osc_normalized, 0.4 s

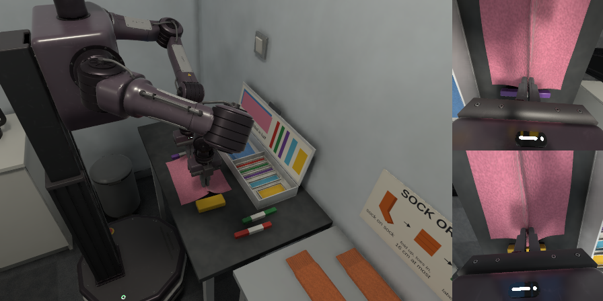R 330 -186 45, 0 0 -100, 100 -3 0, 5. L 333 -15 45, 0 0 -100, -100 4 0, 2. Base. Camera 56 -884 847, 34 68 -65, 90 -43 3

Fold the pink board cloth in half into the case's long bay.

[0.001, 0.011, 0.439, 0.000, 0.000, 0.000, 0.92, 0.007, 0.006, 0.440, 0.000, 0.000, 0.000, 0.92, 0.000, 0.000, 0.000]
